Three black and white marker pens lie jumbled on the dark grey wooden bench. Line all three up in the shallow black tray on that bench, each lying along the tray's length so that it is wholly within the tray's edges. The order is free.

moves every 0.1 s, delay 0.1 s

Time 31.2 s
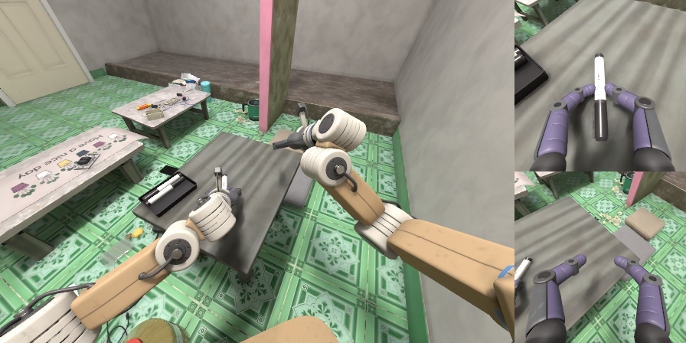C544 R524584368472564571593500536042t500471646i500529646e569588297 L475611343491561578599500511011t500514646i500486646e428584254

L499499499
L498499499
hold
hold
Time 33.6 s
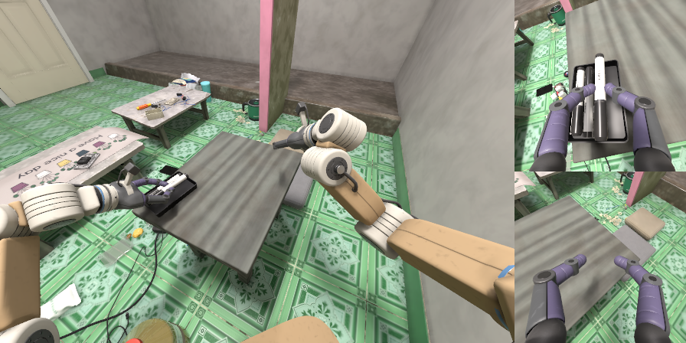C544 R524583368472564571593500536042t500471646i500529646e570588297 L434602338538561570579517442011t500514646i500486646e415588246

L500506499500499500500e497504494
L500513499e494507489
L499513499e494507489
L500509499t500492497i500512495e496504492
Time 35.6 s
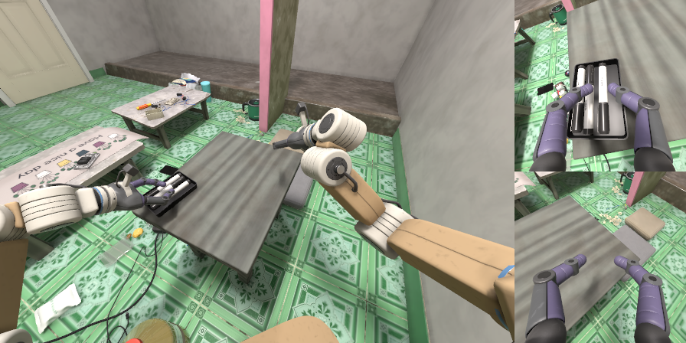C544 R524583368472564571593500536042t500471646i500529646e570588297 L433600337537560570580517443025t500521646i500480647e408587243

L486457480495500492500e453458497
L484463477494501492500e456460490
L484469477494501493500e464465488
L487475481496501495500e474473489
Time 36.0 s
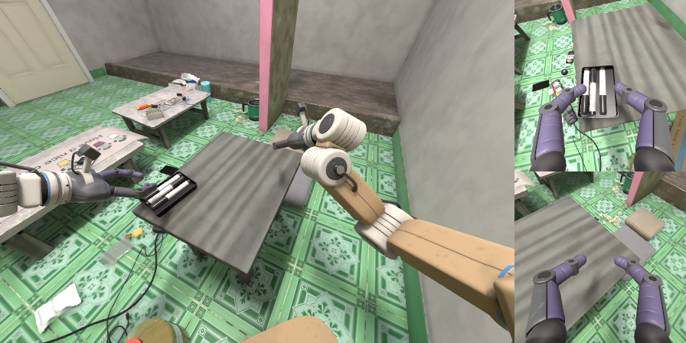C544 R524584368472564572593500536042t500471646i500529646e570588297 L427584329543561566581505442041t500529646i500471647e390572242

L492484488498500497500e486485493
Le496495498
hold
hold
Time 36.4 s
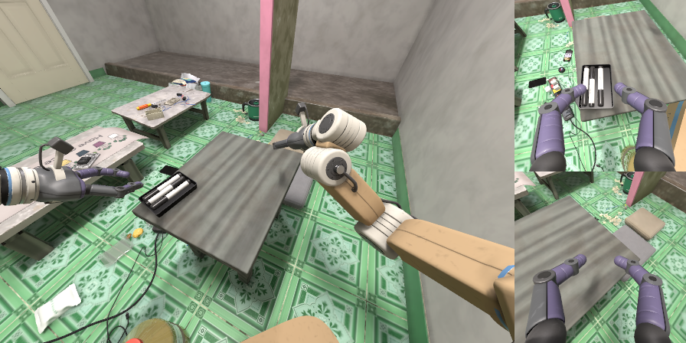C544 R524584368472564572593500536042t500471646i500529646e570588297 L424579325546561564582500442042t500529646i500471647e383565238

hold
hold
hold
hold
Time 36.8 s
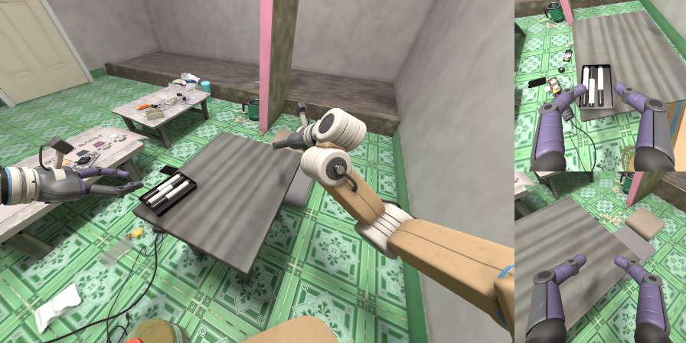C544 R524584368472564571593500536042t500471646i500529646e570588297 L424579325546561564581500442042t500529646i500471647e383565238

hold
hold
hold
hold
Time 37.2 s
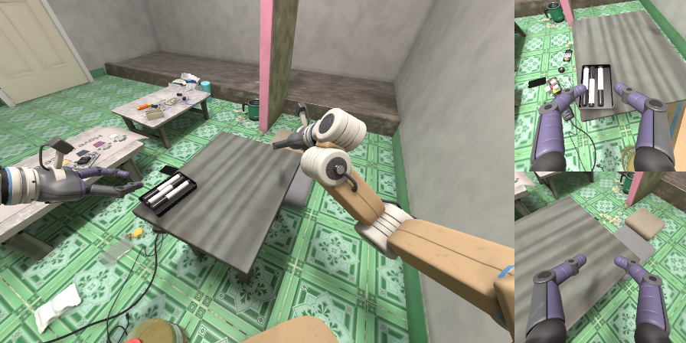C544 R524584368472564572593500536042t500471646i500529646e570588297 L424579325546561564581500442042t500529646i500471647e383565238

hold
hold
hold
hold
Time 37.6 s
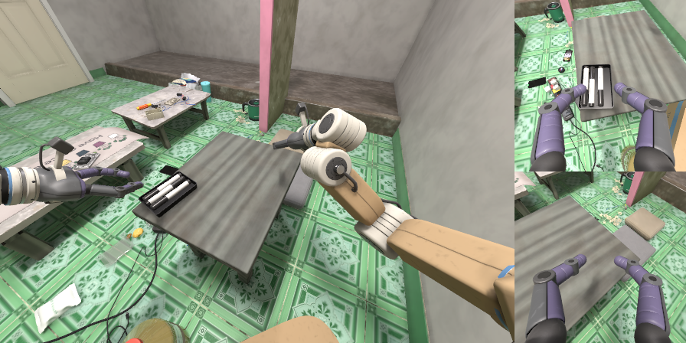C544 R524584368472564571593500536042t500471646i500529646e570588297 L424579325546561564581500442042t500529646i500471647e383565238

hold
hold
hold
hold
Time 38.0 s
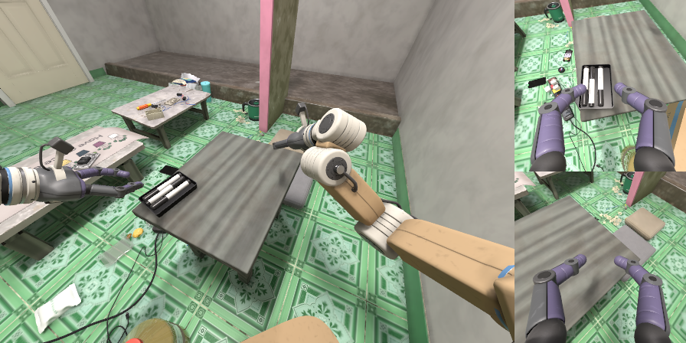C544 R524584368472564571593500536042t500471646i500529646e570588297 L424579325546561564581500442042t500529646i500471647e383565238

done
